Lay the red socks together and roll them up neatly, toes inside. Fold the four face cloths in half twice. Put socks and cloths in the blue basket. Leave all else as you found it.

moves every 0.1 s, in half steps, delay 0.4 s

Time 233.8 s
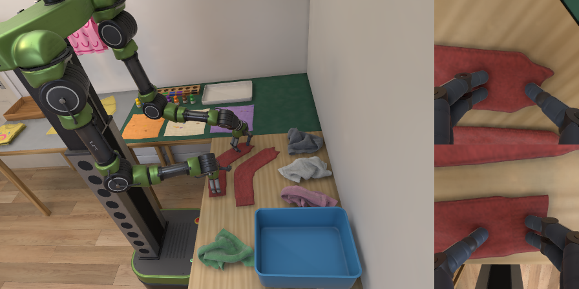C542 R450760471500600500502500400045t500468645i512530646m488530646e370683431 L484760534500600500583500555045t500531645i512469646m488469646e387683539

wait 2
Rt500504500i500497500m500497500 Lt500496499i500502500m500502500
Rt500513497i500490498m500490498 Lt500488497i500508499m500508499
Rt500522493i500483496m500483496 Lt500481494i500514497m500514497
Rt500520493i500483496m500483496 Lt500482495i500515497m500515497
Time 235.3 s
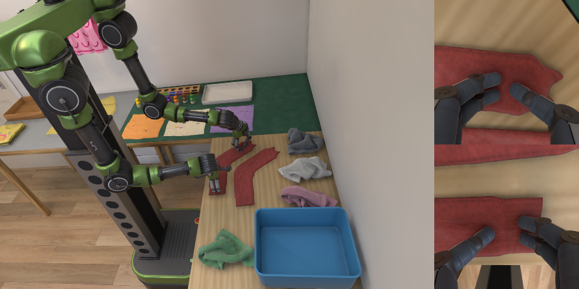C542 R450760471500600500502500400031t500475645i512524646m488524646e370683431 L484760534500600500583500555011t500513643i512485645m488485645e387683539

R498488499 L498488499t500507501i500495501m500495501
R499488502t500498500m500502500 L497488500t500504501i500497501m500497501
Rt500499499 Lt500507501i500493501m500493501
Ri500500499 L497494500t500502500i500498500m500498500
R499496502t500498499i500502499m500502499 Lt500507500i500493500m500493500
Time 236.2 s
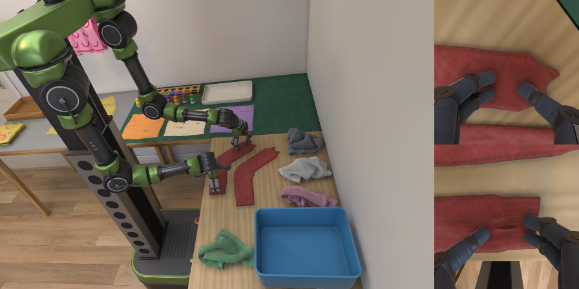C542 R450758471500600500502500400042t500470646i512529647m488529647e370683431 L484758534500600500583499555028t500523646i512478647m488478647e386683539

R498498506t500498500i500502500m500502500 Lt500501500i500499500m500499500
R499500509t500495500i500505500m500505500 L497498498t500508500i500492500m500493500
R499500509t500498500i500502500m500502500 Lt500501500i500499500m500499500
R497500508t500495500i500505500m500505500 Lt500508500i500492500m500492500
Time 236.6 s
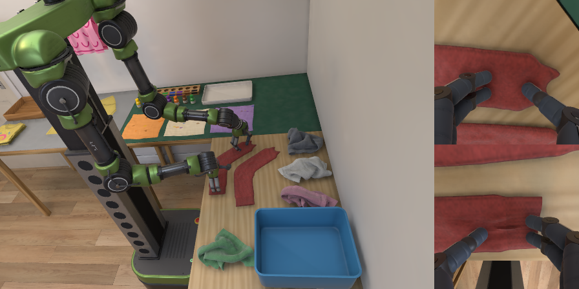C542 R450758472500600500502500400048t500467645i512532647m488532647e370683431 L484758534500600500583500555038t500528646i512473647m488473647e386683539

R498498506t500498500i500502500m500502500 Lt500501500i500499500m500498500
R498498506t500495500i500505500m500505500 L496500499499500502500t500508500i500492500m500492500
R500498507t500499500i500502500m500502500 Lt500501500i500498500m500499500
R498500506t500495500i500505500m500505500 Lt500508500i500492500m500492500
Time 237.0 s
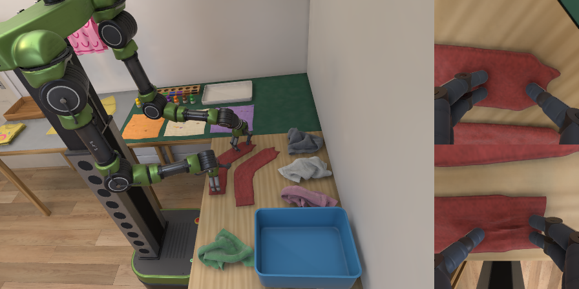C542 R450758473500600499502499400055t500463645i512536647m488536647e370683431 L484758534499600500583500555048t500533646i512468647m488468647e386683539

R498500506t500499500i500502500m500502500 L498498499t500501500i500498500m500498500
R498500503498498499500t500495500i500506500m500506500 Lt500508500i500492500m500492500
R498498503t500496500
R499500502 Lt500505500
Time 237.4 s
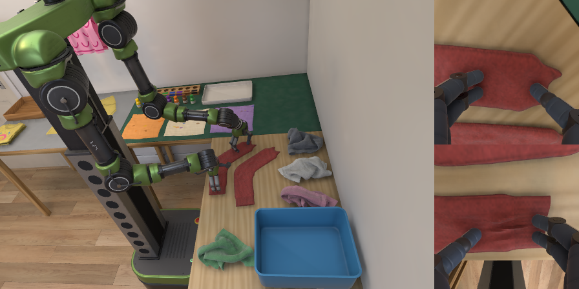C542 R450758475500600499502499400063t500459645i512539647m488539647e370683431 L483758533499600499583501555058t500538646i512463647m488463647e386683539

L497502500
R498504499 L497504500
R498506499 L497506500
R498508499 L498508499
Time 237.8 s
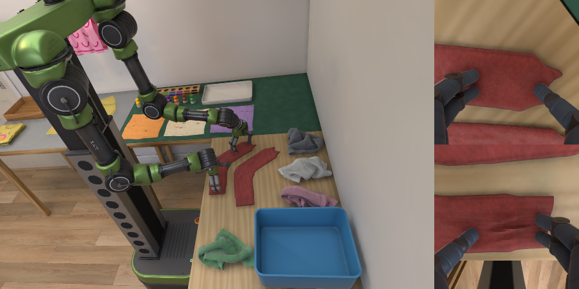C542 R450758475500600499503499400072t500455645i512544647m488544647e371683431 L483758533499600499583501555071t500545646i512456647m488457647e386683539

R499508502 L498508499
R499508502 L498508499
R497506500
R498504499 L498504499
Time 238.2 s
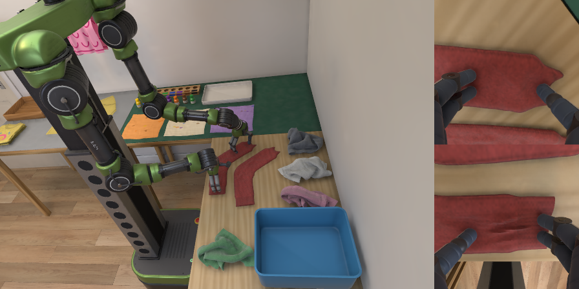C542 R450759475500600498503498400075t500454645i512545647m488545647e371683431 L483759533499600499583501555075t500546646i512455647m488455647e386683539

hold
hold
hold
L497504500i500500499
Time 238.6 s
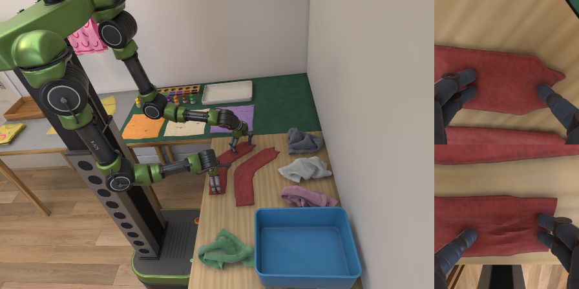C542 R450760476501600498503498400075t500454645i512546647m488546647e371683431 L483760533499600500583501555075t500546646i512454647m488455647e387683539

Rt500499500 Lm500500499
hold
Li500501500
hold
Rt500501501i500499500m500499500 L497504500499500502500i500502500m500502500
R497502500t500505500i500496500m500496500 L496504499t500496500i500504501m500504501
R498502503t500514499i500489500m500489500 L494504498t500487499i500510500m500510500
R498502506t500524496i500482498m500482498 L492504497t500477497i500517499m500517499
R497502508t500531493i500476496m500476496 L491504496t500470493i500524496m500524496
R497502508t500525493i500479496m500478496 L491502496t500475493i500523496m500523496
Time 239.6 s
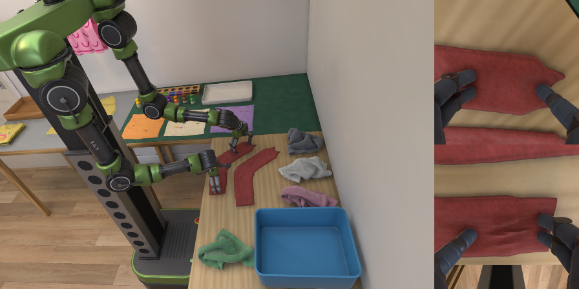C542 R450760476501600499503499400075t500454645i512545647m488545647e371683431 L483760533499600500583501555074t500546646i512455646m488455646e387683539

R498500506t500513497i500487498m500486498 L491502496t500487497m500516498
R498500506t500502501i500496500m500496500 L491500496t500498501i500506500m500506500
R498498506t500493504i500502502m500503502 L491498496t500507504i500498502m500498502
R497498508t500482505i500513503m500513503 L492498494t500518505i500487503m500487503
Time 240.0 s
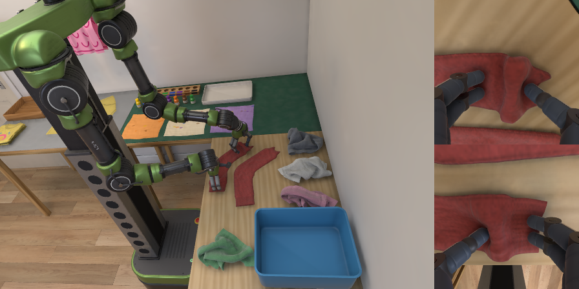C542 R450760476500600498503498400037t500475643i512529645m488529645e372683431 L483760533499600499583502555039t500525643i512469645m488469645e387683539

R499498509t500485505i500510503m500510503 L492498494t500515504i500489503m500489503
Rt500486504i500509502m500508502 L492500497t500512503i500489502m500488502
R498502506t500492503i500502501m500502501 L492502497t500505502i500496502m500495502
R497504508 L492504497t500498500i500502500m500502500
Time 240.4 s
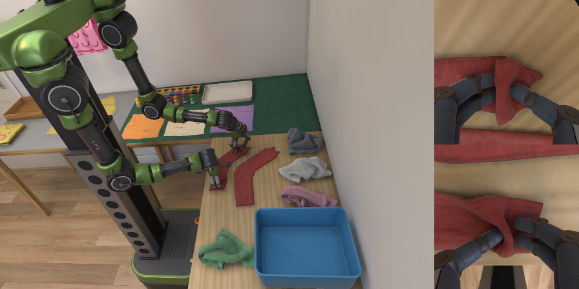C542 R450761478500600498503498400016t500485641i512518644m488518644e372683432 L482761532498600499583502555015t500515641i512482644m488483644e386683539

R497504508t500496501 L491504496t500491498i500508498m500509498
R497506508t500505499i500496499m500496499 L491504496t500482494i500515496m500515496
R497506508t500516495i500488497m500488497 L489504495t500475490i500520494m500521494
R496504509t500525490i500480494m500481494 L491502496t500478491i500518494m500518494
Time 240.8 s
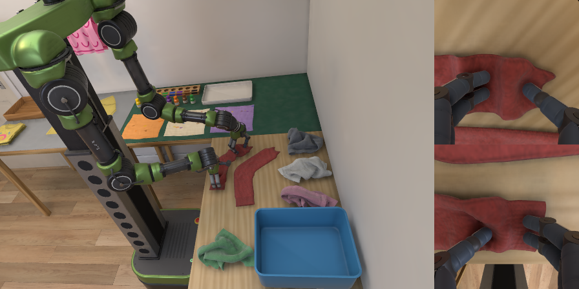C542 R450760479501600499503499400038t500472645i512528647m488528646e372683432 L481760531499600499583501555041t500529645i512471646m488471646e385683539

R496504509t500525490i500480494m500480494 L491500496t500486495i500513496m500514496
R496500509t500517492i500484495m500484495 L491498496t500493499i500509498m500509498
R497500508t500509498i500490498m500490498 L490498493t500497501i500506500m500506500
R498500506t500509497i500490497m500490497 L492498494t500492498i500509498m500509498
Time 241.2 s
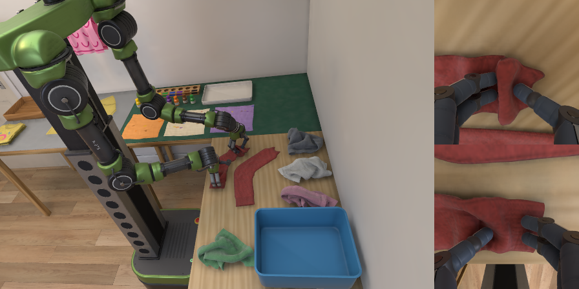C542 R450760480501600499503499400030t500477644i512524646m488524646e373683432 L479761531498600499583502555011t500513640i512484643m488485643e384683540

R498500506t500509497i500491497m500490497 L493500495t500493499i500508498m500508498
Rt500507499i500492498m500491498 L494500498t500496500i500506499m500505499
Rt500503500i500496499m500495499 Lt500500501i500503499m500503499
R499500502t500500502i500498500m500497500 Lt500502502i500502500m500502500
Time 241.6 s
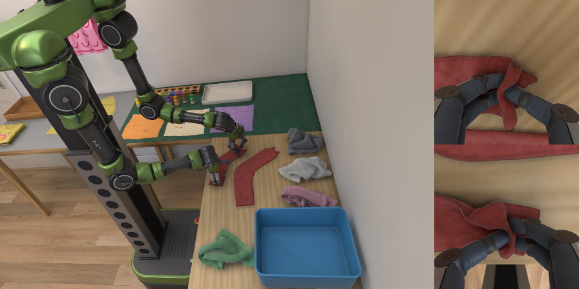C542 R450761482501600498503498400000t500495638i512509642m488510642e373683432 L478761530498600499583502555000t500506639i512490643m488491643e383683540

Rt500498502i500499500m500498500 Lt500503502i500500501m500500501
Rt500500501i500498500m500497500
Lt500502502
R499500502t500507497i500493498m500493497 L496502499t500497499i500503499m500503499
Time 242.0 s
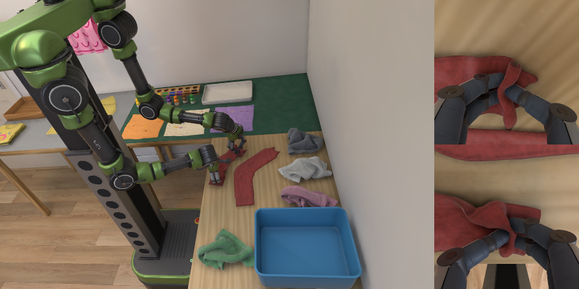C542 R450760483500600498503498400000t500495640i512509644m488510644e374683432 L477760529499600499583502555000t500507641i512491644m488491644e382683540

Rt500508496i500492497m500492496 Lt500493498i500505498m500505498
Rt500515492i500487494m500486494 Lt500486493i500511495m500511495
Rt500517491i500486493m500485493 Lt500484492i500513494m500513494
Ri500485493m500484493 Lt500482490i500515493m500516493
Rt500517491 Lt500481489i500516492
Lm500516492
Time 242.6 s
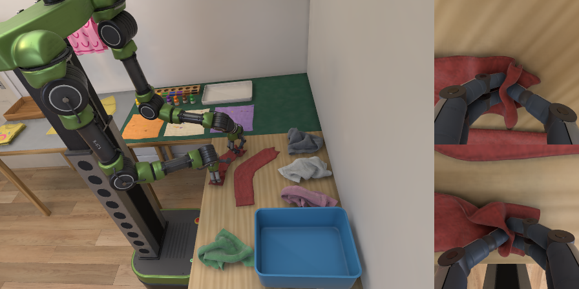C542 R450760483500600498503498400000t500495641i512508644m488509644e374683433 L477760529499600499583502555000t500508643i512492645m488493645e382683540

Rt500517490
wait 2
R498488499 L500488500
R501474498 L501474498
R502464497 L504464498
R505460496 L505460496
R506462495 L506462495
R509464494 L509462494
R510466492 L509464494
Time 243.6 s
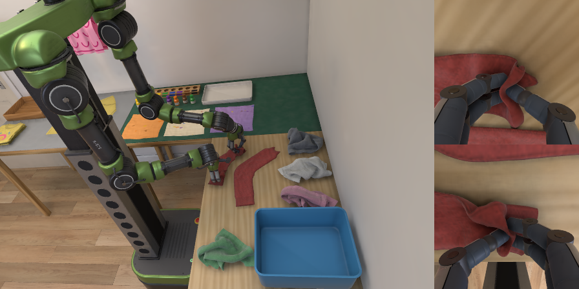C542 R450759483500600498503498400000t500495641i512508644m488508645e373683432 L477759529498600499583502555000t500507642i512493644m488494644e382683540

R512468494 L512466494
R516468491 L514468490
R520468489499500502500 L521468488
R525466486m500484492 L526466484
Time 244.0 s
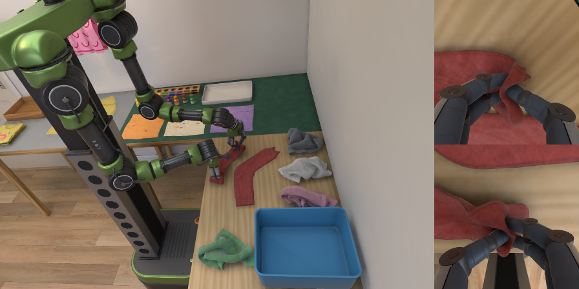C542 R452752482501600499503499400000t500495641i512508644m488508645e373683432 L478752528498600499583502555000t500507642i512493644m488494644e382683540

R531466483 L531466483
R535470481 L535468481
R539472479 L539472479
R539478479 L539478479
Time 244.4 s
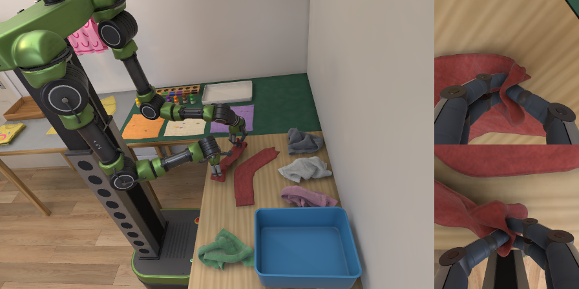C542 R454747481500600498503498400000t500495641i512508644m488508645e374683433 L481747527498600499583502555000t500507642i512493644m488494644e384683539

R538484477 L536484479
R536490479 L536490479
R534496480 L532496478
R534498480 L532498478
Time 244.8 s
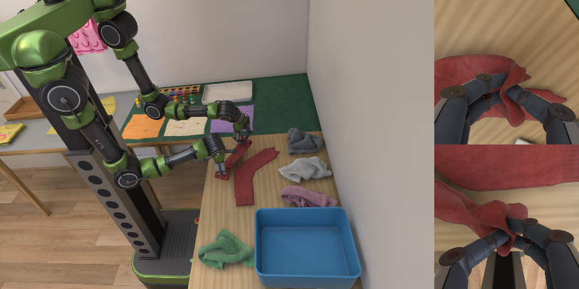C542 R461741478500600498503498400000t500495641i512508644m488508645e379683434 L488741524498600499583502555000t500507642i512493644m488494644e390683537

R532500478 L531498480
R534500480 L529500479
R534502480 L529502479
R534504480 L529504479
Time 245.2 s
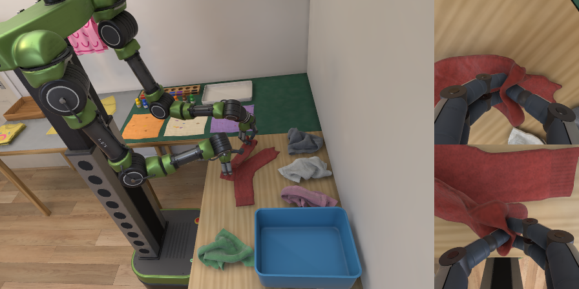C542 R467739474500600498503498400000t500495641i512508644m488508645e385682435 L494740520498600499583502555000t500507642i512493644m488494644e397681535

R534506480 L529506479
R532510478 L529508479
R531510480 L526510479
R520506485 L517506485
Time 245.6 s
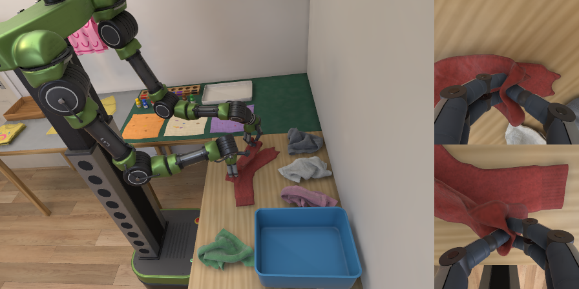C542 R473740470500600498503498400000t500495641i512508644m488508645e390681435 L500740516498600499583502555000t500507642i512493644m488494644e403680533

R510502492
hold
hold
hold
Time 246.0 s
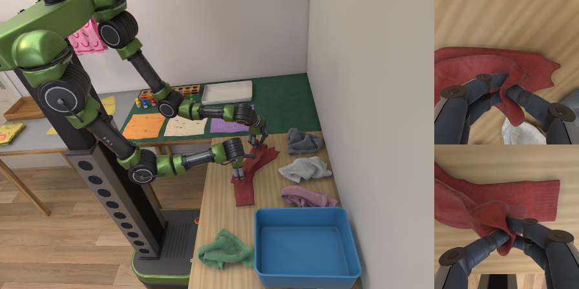C542 R480742467500600498503498400000t500495641i512508644m488508645e395680435 L505741513498600499583502555000t500507642i512493644m488494644e410677530

hold
hold
R487500501 L493500507
R474500502 L484500516
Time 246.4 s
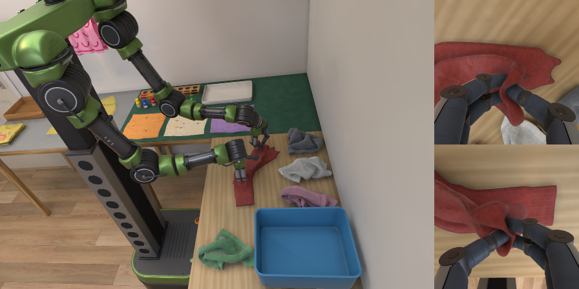C542 R481742466500600498503498400000t500495641i512508644m488508645e396679435 L506742512498600499583502555000t500507642i512493644m488494644e411677530

R469500503 L479500520
R469500503 L479500517
R476502503 L484502513
R484506501 L490504510
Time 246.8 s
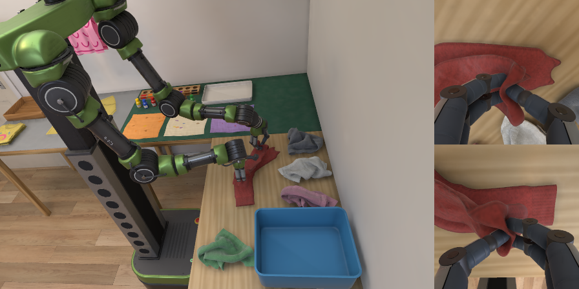C542 R480742466500600498503498400000t500495641i512508644m488508645e396680435 L506742512498600499583502555000t500507642i512493644m488494644e411677530

R493508500 L494508505
R498512499 L496512502
R502516497 L497516500
R503518495 L498520499
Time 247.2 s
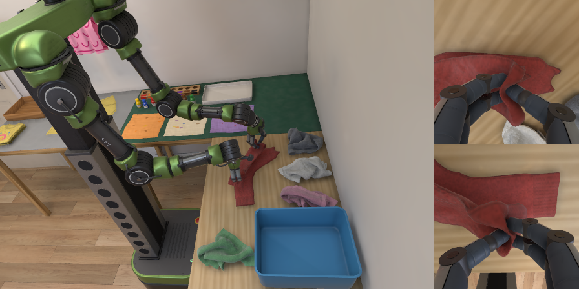C542 R475742466500600498503498400000t500495641i512508644m488508645e391681435 L503742515499600499583502555000t500507642i512493644m488494644e407678532

R505522496 L500522497
R507522497 L501522496
R508522499 L501522496
R508522499 L502522494
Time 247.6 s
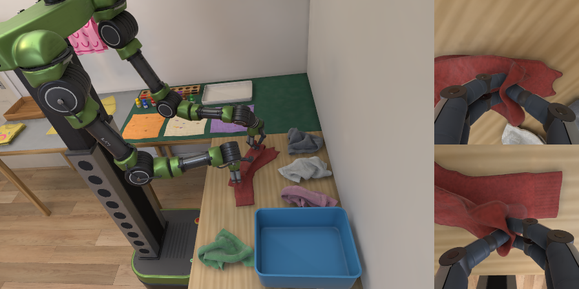C542 R476745466500600498503498400000t500495641i512508644m488508645e391681435 L503745516498600499583502555000t500507642i512493644m488494644e407679532

R509522501 L503522492
R508522503 L502520490
R509520504 L501520488
R508520503 L499520487
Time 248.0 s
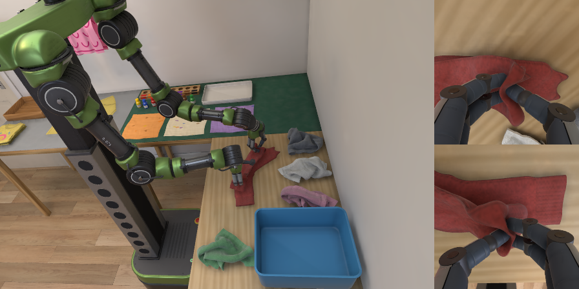C542 R477749466500600498503498400000t500495641i512508644m488508645e393680435 L503749515498600499583502555000t500507642i512493644m488494644e408678531

R507520505 L498520489
R505518506 L500518490
R505516506 L500516490
R505516506 L500516490
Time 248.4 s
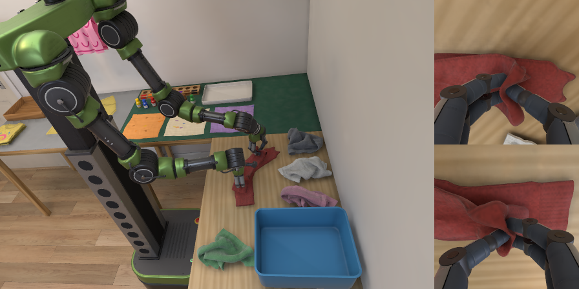C542 R479753466500600498503498400000t500495641i512508644m488508645e396680435 L504753513498600499583502555000t500507642i512493644m488494644e409677530

R504516505 L499514492
R501514506 L497514493
R502510504 L497510493
R500506503 L498506496
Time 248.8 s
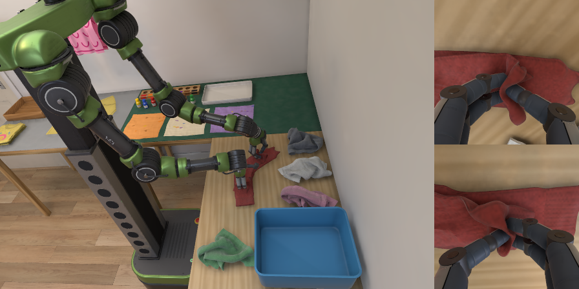C542 R480757467500600498503498400000t500495641i512508644m488508645e398679436 L504757511498600499583502555000t500507642i512493644m488494644e411677529

hold
L498500499
hold
hold
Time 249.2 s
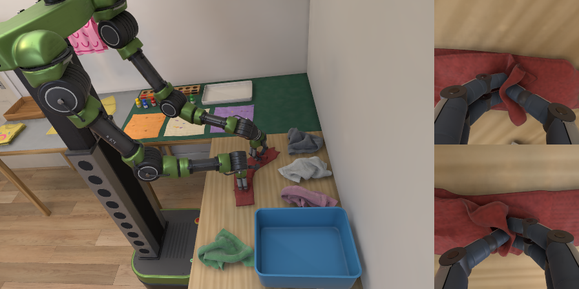C542 R481759468500600498503498400000t500495641i512508644m488508645e400678436 L504759510498600499583502555000t500507642i512493644m488494644e412676529

hold
hold
L498500499
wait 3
Rt500516491i500486494m500485493 Lt500482490i500515493m500515493
Rt500508496i500492497m500491496 L499500502t500490495i500509497m500508497
R500502500t500495502i500502501m500501501 L499502502t500503501i500498501m500497501
R498502499t500489504i500507502m500506502 Lt500509503i500493502m500492502
Rt500488504i500508502m500507502 L500500500t500510503i500491502m500491502
Rt500489504m500507502 Lt500509503i500492502m500491502
Rt500489502i500507501m500508501 L500500500t500510502i500490501m500490501
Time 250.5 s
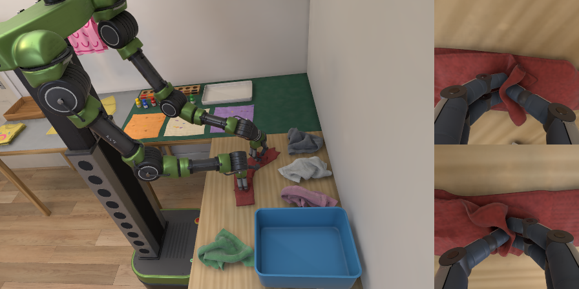C542 R481759468500600498503498400000t500495642i512508644m488508645e400678436 L504759510498600499583502555000t500507642i512493645m488494645e413676528

R498500496t500490502i500506501m500507501 L500500503t500509502i500491501m500491501
R499500494t500489500i500508500m500509500 L502500504t500511501i500490501m500489501
R499500492t500491500i500507500m500508500 L504500505t500510501i500492501
R499500492t500490500i500509500m500509500 L505502506t500511500i500491500m500491500
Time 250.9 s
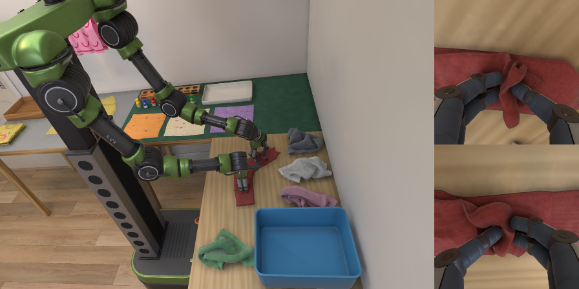C542 R481759468500600498503498400013t500484646i512514646m488514647e400678436 L504759510498600499583502555013t500516645i512486646m488486646e413676528

R499500492i500505500m500508500 L507502507
R499500492t500492500i500505501m500509500 L507502507t500510500i500491500m500492500
R497500491 L507500507m500494500
R498500489t500493499i500507500m500507499 L507500507t500509500i500492500m500492500
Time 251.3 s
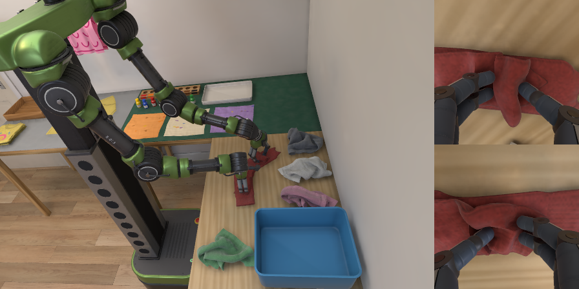C542 R481759466500600498503498400031t500474646i512522646m488523647e400678436 L505759510498600499583502555031t500524646i512477647m488476647e413676528

R500500490 L505500506t500506500i500495500m500495500
R500500490t500493499i500509499m500506499 L505500506t500503500
R499500492i500504500m500505500 L505500506t500498500i500501500m500501500
R499500492t500497500i500502500 L505500506i500502500m500503500
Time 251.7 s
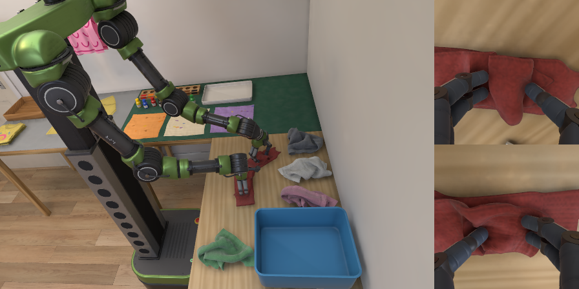C542 R481759465500600498503498400044t500467646i512527647m488531647e400678436 L506759511499600499583502555046t500533646i512469647m488469647e415675528

R499500492t500501501i500502501m500499501 L507500505t500499500m500502500
R498500489t500500501i500506501m500500501 L508500506t500504500i500498500m500497500
R498500489t500501501i500507501 L508500506t500506500i500496500m500495500
R498500489t500497501i500510500m500504500 L507500507t500508500i500494500m500494500
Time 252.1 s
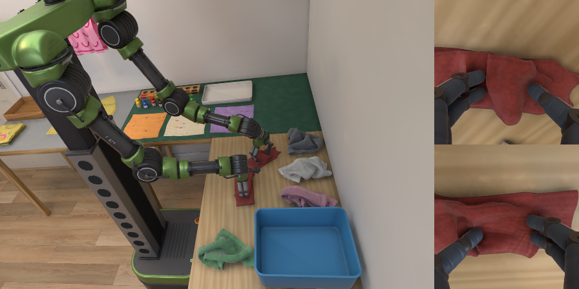C542 R481759463500600498503498400057t500461644i512533646m488537646e400678435 L508759512498600499583502555051t500534645i512466647m488466647e416675528

R498500489i500509500 L507500507t500509500i500494500m500493500
R498500489t500495500i500511499m500506500 L505500506t500509500i500493500m500493500
R499500492i500509499 L505500506t500509500i500493500m500492500
R497500493t500494499i500510499m500506500 Lt500510500i500491500m500491500
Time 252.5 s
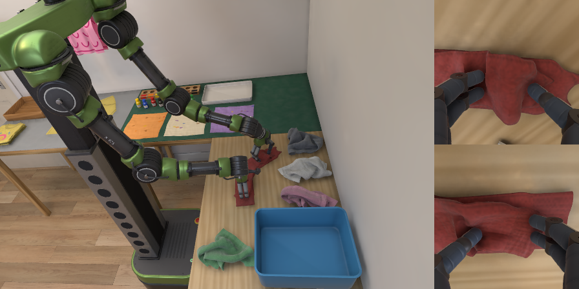C542 R481759462500600498503498400060t500460646i512537647m488537647e400678435 L509759513498600499583502555055t500536645i512464647m488464647e418674528

R499500494i500504500 L503500502t500509500m500492500
Rt500496500i500499501 Li500494499m500494499
Ri500496501 Li500496500
Ri500499500m500499500 Lt500492500i500505500m500505500
